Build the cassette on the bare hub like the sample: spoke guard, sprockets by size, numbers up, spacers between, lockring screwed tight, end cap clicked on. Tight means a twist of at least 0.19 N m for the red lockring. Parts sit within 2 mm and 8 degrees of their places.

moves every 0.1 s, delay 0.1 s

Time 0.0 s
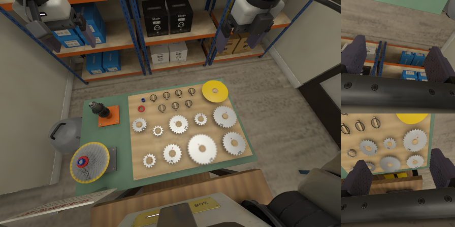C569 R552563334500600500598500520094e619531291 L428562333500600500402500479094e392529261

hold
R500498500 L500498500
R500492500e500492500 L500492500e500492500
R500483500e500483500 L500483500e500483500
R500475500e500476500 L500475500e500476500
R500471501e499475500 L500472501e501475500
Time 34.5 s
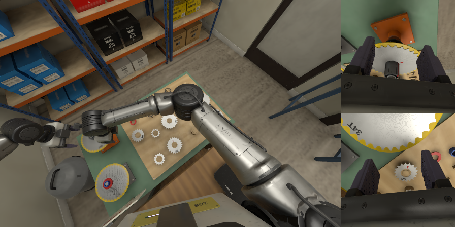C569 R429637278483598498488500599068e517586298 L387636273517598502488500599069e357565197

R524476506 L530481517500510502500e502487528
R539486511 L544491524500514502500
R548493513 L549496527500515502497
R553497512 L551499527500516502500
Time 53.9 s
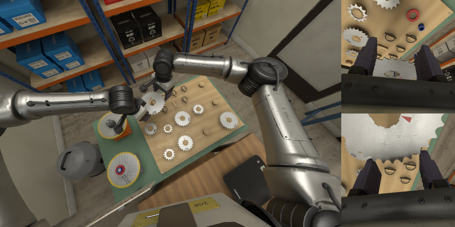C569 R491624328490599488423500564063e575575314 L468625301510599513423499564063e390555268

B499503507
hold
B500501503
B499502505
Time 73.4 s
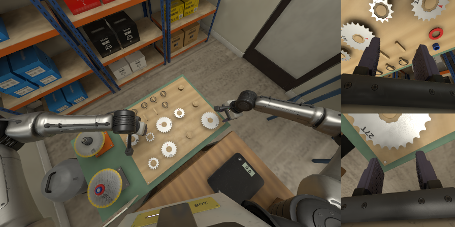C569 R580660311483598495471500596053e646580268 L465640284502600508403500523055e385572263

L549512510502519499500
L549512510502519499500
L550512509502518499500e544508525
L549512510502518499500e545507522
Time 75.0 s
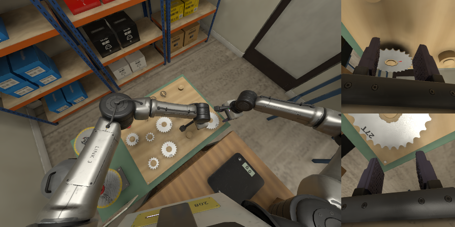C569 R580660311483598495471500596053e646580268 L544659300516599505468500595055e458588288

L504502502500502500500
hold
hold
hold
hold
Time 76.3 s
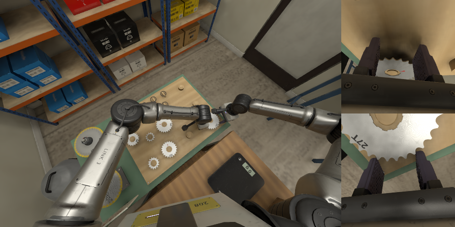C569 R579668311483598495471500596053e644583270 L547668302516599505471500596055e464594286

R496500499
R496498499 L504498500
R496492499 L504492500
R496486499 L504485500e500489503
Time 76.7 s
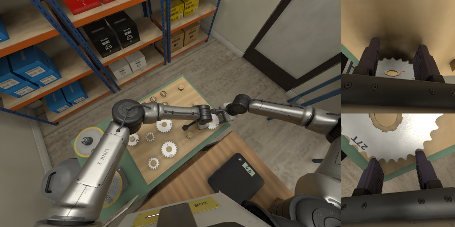C569 R579667311484599495471500596054e644583271 L547668302516599505471500596055e464594285

R496481499 L504480501e499486504
R496482500500500501500 L504481501e500487504
R496488499 L504488500
L504494500
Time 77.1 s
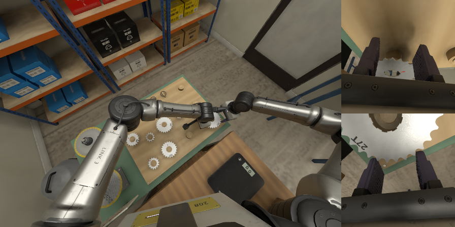C569 R579661311484599495471500596054e645581269 L547661302515599505471500596055e464590287

hold
hold
R487496499 L495494501
R476491499500501501500 L484490501500501498500
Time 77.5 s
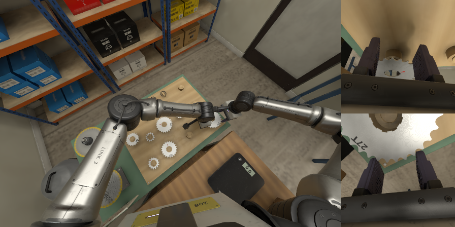C569 R579660311484599495471500596054e645580269 L547661302515599505471500596055e464589287

R461485499500502501500 L469484502501502498500
R451481499500502501500 L459480503500502499500
R446478499500502502500 L453477502500502499500
R444477499499502502500 L451477502500503499500e450479501
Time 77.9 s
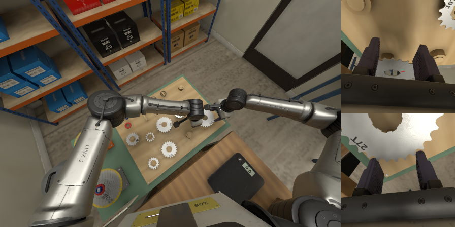C569 R565654311485599496474500597054e641582275 L533654302516599504474500596056e451585289

R444476499499502502500e469503534 L451476503500503499500e449478498
R444476499500502501500 L451476503500503499500e450479494
R444476499500503501500 L451476502500503499500e448480490
R443477498 L451476502e450482487
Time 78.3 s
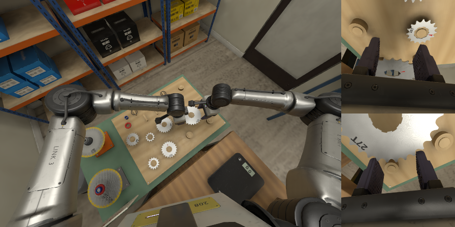C569 R544645311485599496477500597054e629584288 L511645303516599504477500597056e430577288

R443477498500502502500 L451476502500503499500e451481484
R444476499500503502500 L451476502e453482481
R444476499 L451476502500503499500e454483478
R443476498500502501500 L451477501500503499500e455484475
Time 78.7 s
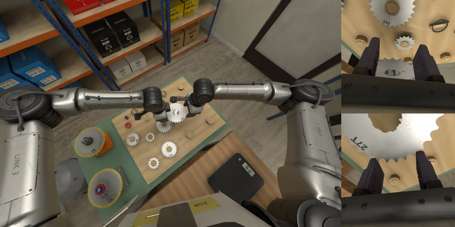C569 R523636310484599497481500598054e613584300 L490636304516599504480499598056e410569281

R443477493500503501500 L450478497500503499500
R444479488500503502500 L451480491500503499500
R449485478500502502500 L456485481500503499500
R455490470500502502500 L463490474e464493466
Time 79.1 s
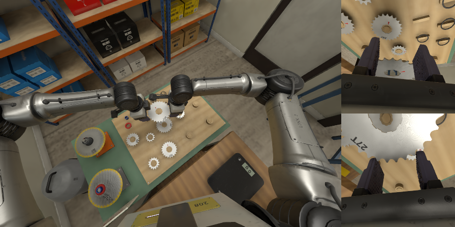C569 R502629307484599498485500599054e593583309 L469628301516599503484499599056e391564269

R467495470 L474495472500502499500e473494472
R477498475500501502500 L485498477
R488498486 L496499487
L502500495
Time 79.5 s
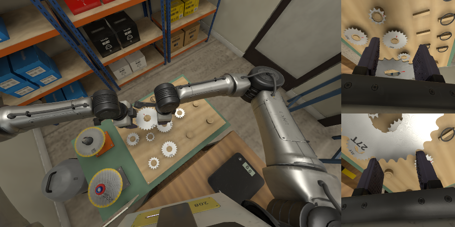C569 R491626296484599498487500599054e579583312 L458626291516599503486499599056e379561257

hold
L504499500
R496499499
hold
B500501501
B499503504
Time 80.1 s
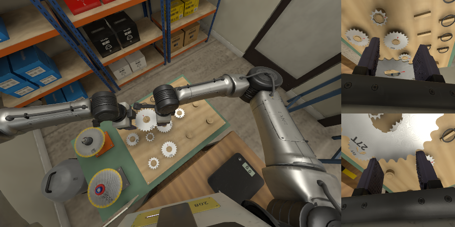C569 R491626295484599498486500599054e578583312 L458626291516599503486499599056e379561256

B497505507
B497507509
B497508511
B496509513
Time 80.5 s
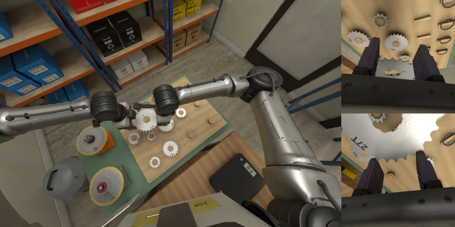C569 R491626295484599498486500599054e578583312 L458626291516599503486500599056e378561256

L504499500500501498500 B495509513
B496509513
B497509513
R496499501500500501500 B497509512
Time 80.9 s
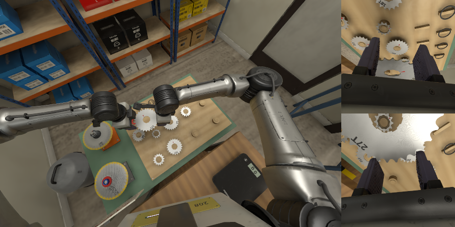C569 R490626295484599498487500599054e578583312 L458626291516599503487500599056e378561256

B497507510
B498505507
B499503504
hold
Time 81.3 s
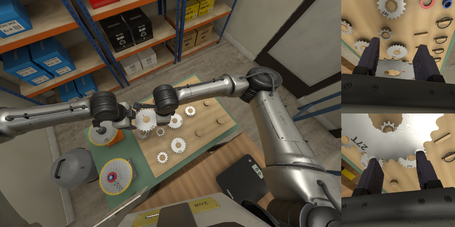C569 R490626295484599498486500599054e578583313 L458626291516599502486500599056e378561256

hold
R497499499
hold
hold
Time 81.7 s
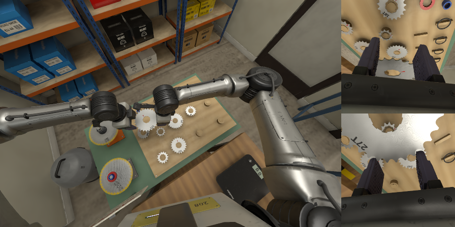C569 R490626295484599498486500599054e578583312 L458626291516599503486500599056e378561256

hold
R495499499 L502499500
R487499498500501501500 L494499499
R476500496 L483500498500501499500
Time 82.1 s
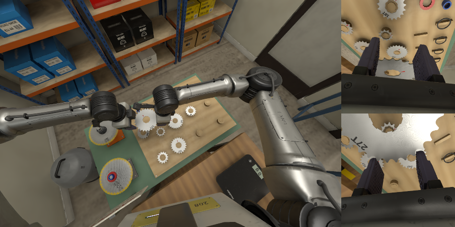C569 R490626295484599498487500599054e578583312 L457626291516599503487500599056e378561256

R461501493500502502500 L468501496500502499500
R450502491500502502500 L457501494500503499500
R443502490500503501500 L450502493500503499500
R441502490500503501500 L448502493500503499500e477499456
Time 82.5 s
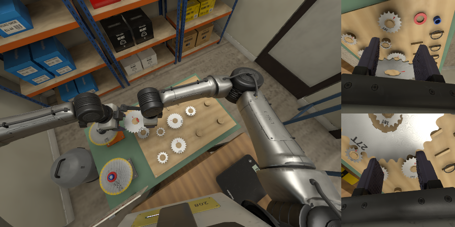C569 R475627293484599498489500599054e565585313 L442627289517599502490500599056e371562245

R440502491500503502500 L448503493500503499500e481500457
R441501491500503502500 L448503494
R441502490 L448503493500502499500
R441500490501503501500 L448501493500503499500
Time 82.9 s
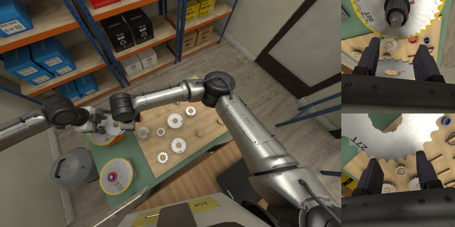C569 R453628289484599498493501600054e542586309 L420628286517599501493500600056e362563227

R444502491501503502500 L452503494500503500500
R452503492e458497481 L459504494500502500500
R468508495500501502500 L476510496
R483514498 L491515498500501499500
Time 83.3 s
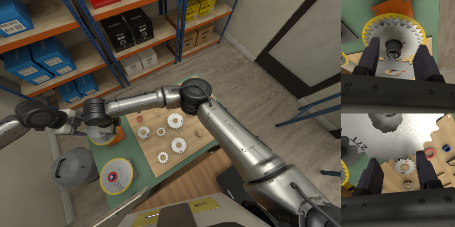C569 R433630285484599499496500600054e523585302 L400629284516599501496500600056e359564213

R494517500 L501518500
R497516500 L504517500e500500505
R497510499 L504511500
R496503500
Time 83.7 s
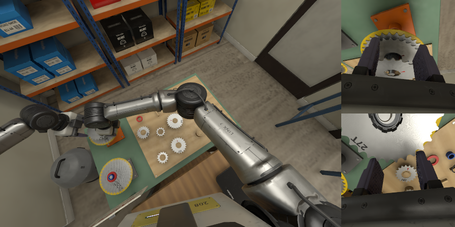C569 R431637285484599499496500600054e519588299 L398637284517599500496500600056e359566212

hold
hold
R497501499 L505501499
R497502498500501501500 L505502498
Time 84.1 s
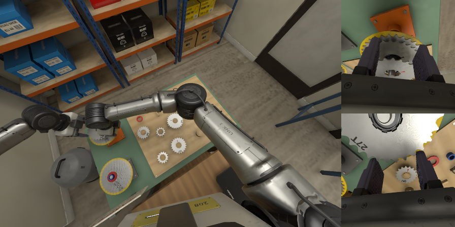C569 R431637285484599499496500600054e519589299 L398637284516599501497500600056e359565213

R497503498 L505504498
R497503499 L504504499
R497503500 L504504500
R497503500 L504503500
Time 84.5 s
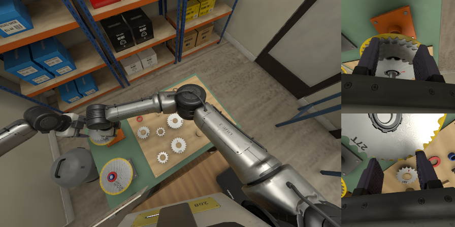C569 R431639284484599499497500600054e519590298 L398639283516599501497500600056e359566213

R497502500
L504501500
hold
hold
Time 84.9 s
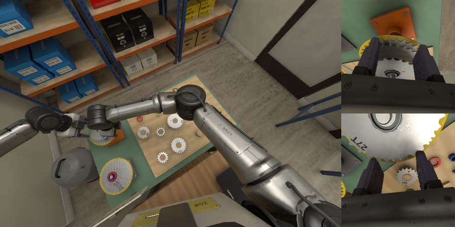C569 R431640284484599499497500600054e519590298 L398639283516599501497500600056e359566213

R497503500 L504504499
R497507500 L504508499
R497510500 L505510499
R497509500 L505509500
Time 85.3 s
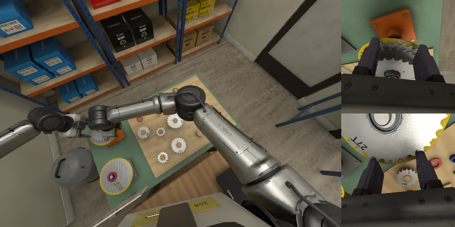C569 R431642284484599499497500600054e519591298 L398642283516599501497500600056e359567214

R497505500 L504506500
hold
R499499500 L502500499
R502499500 L499499499
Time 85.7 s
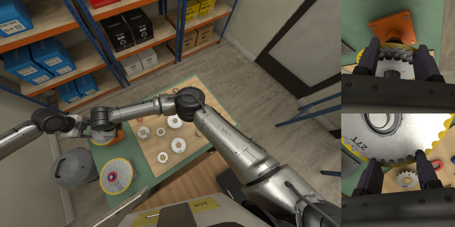C569 R431644284484599499497500600054e519593298 L398644283517599501497500600056e359567214

R505499500 L496499499
R506499500 L495499500
R504499500 L496500500
hold
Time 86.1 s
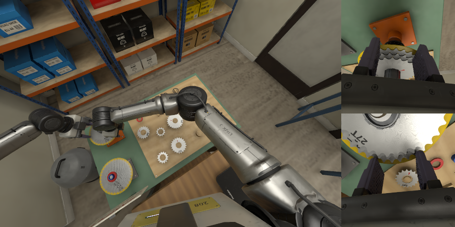C569 R433643284483599499497500600053e521593299 L397643283517598500497500600055e359567213

hold
hold
R501490500 L500491500
R500479500 L500482500
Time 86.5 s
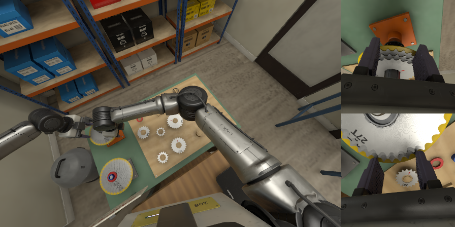C569 R433643284483599499497500600053e522593299 L397643283517598500497500600055e359567213

R500468501 L500473500
R502465503500501500503 L500469499
R512472516500505499500e511481511 L503468492
R524483531500511498504 L505471485
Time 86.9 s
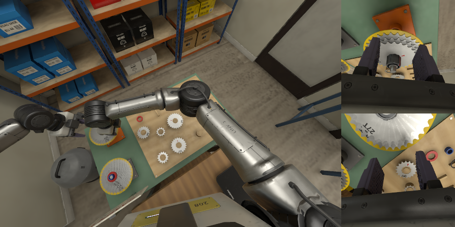C569 R434630285483598500498500600053e522587301 L397632283517598501497500600055e358565210

R535493541500515497500 L506479482
R540498542500516497505 L505486483
R541500542499516497500 L503493489
R541500543499517497500
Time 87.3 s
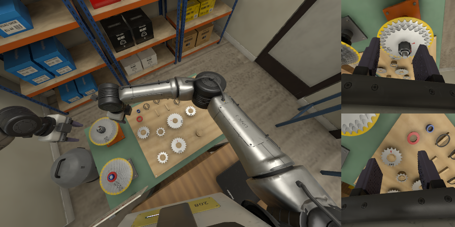C569 R448627302487599503519500598059e534584307 L399624276517598501497500600055e358564203

R541500543499517497500
R541501542499517497504
R542503540499517498500e535497507
R543507538499517498500e535499505
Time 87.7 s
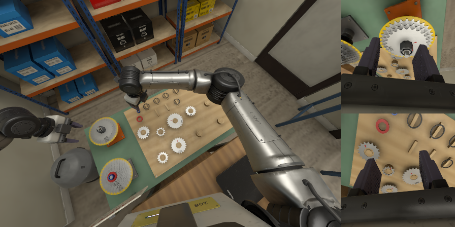C569 R465628319491600504542500591063e548584311 L399624275517598500497500600055e358564202

R545514534499517497500e534502503
R545522528499517497500
R544530521498516498500
R544536515498515498500
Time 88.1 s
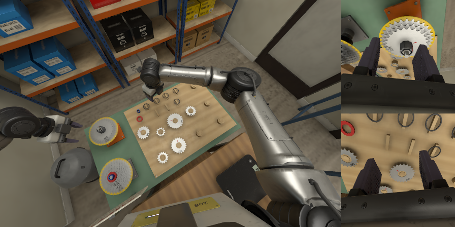C569 R483634332495600504563500578063e563584313 L399624275517598500497500600055e358564202

R542539511498515498500
R541540509499515498500
R540539508499514498500
R539538508499513498500
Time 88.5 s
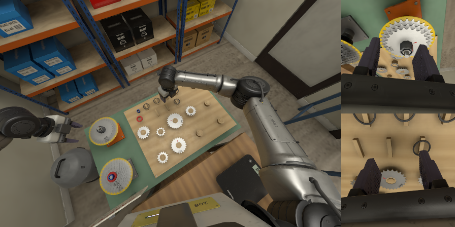C569 R500650337499600502578500563063e576592310 L399624275517598500497500600055e358564202

R531531507498511499500e519510493
R522522505499508500500
R511510503
R504504501500501500500
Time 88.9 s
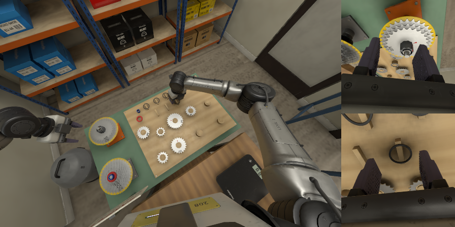C569 R511661340500600500586500551063e584597307 L399623275517598500497500600055e358564202

R500500500
L500500500
R500501500
R500507499
R500513499
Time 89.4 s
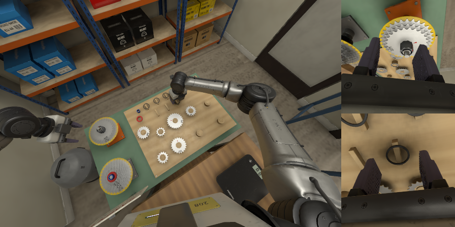C569 R512662340500600500586500551063e585598307 L399623275517598500497500600055e358564202

R500517498
R500515499
R500509500
R500503501
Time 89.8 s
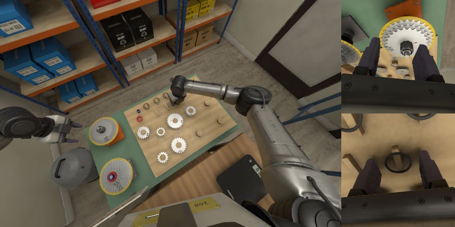C569 R512668339500600500586500551063e584601306 L399624275517598500497500600055e358564202

hold
R500500500500500500470
hold
hold
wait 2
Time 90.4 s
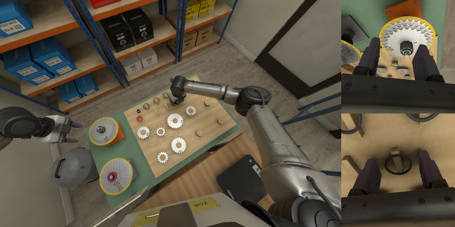C569 R512668339500600500586500551059e583601306 L399624275517598500497500600055e358564202

hold
hold
hold
R500499500
R500493500
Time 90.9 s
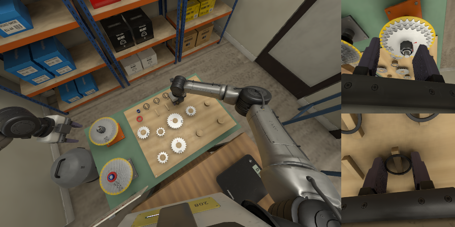C569 R512668339500600500586500551041e583601306 L399624275517598500497500600055e358564202

R500486500500500500490
R500482500
R500482500
R500489500
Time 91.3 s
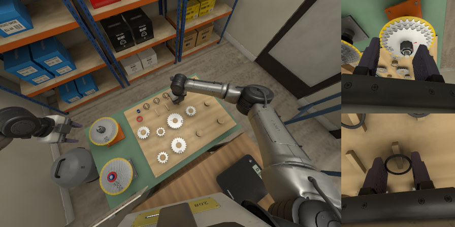C569 R512664339500600500586500551041e585599306 L399624275517598500497500600055e358564202

hold
hold
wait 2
R493494496
R485486492
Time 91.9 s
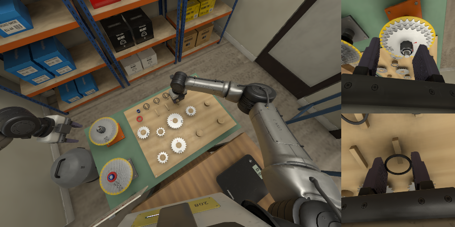C569 R512661340500600500586500551040e585598307 L399624275517598500497500600055e358564202

R474476487500501499500
R467470484500502499500e478488508
R463467481500502500500e475487508
R462466480e473485508
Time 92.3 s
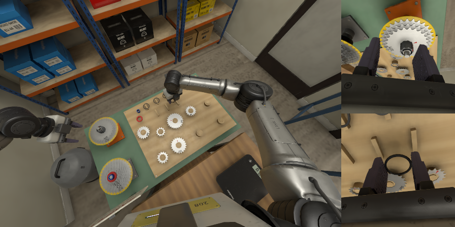C569 R503653335501600500586499550040e579595309 L399624275517598500497500600055e358564202

R461465479500501500500
R461465479500502500500
R462466480
R465468481
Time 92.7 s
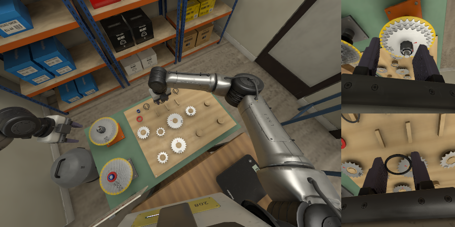C569 R487639326500600500588499548040e567589312 L399624275517598500497500600055e358564202

R472474485500501500500
R480482489
R489490495
R496496498
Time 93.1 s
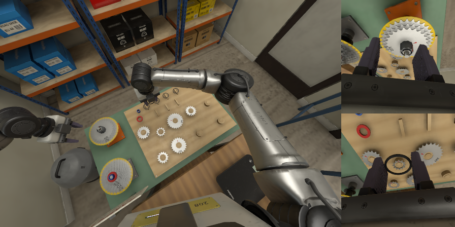C569 R475628320500600500588499547040e557585312 L399624275517598500497500600055e358564202

hold
hold
hold
B500501500
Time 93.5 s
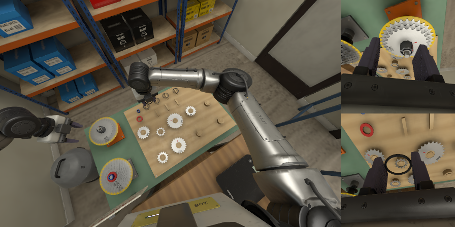C569 R474627319500600500588500547040e555585312 L399624275517598500497500600055e358564202

B497509504
B491523510
B486538517
B483549522
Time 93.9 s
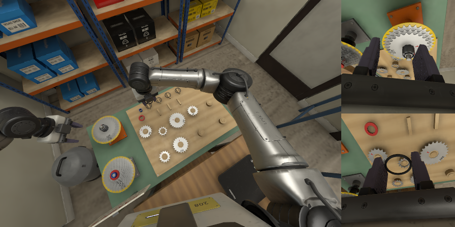C569 R475627319500600500588499547040e557585313 L400624276518598501497500600055e359564204

B483552524
B485547521
B489535515
B495519508
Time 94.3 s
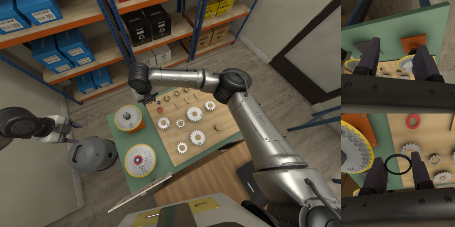C569 R474627319500600500588500547040e558585313 L399623275517599500497500600055e360564204

hold
hold
hold
hold
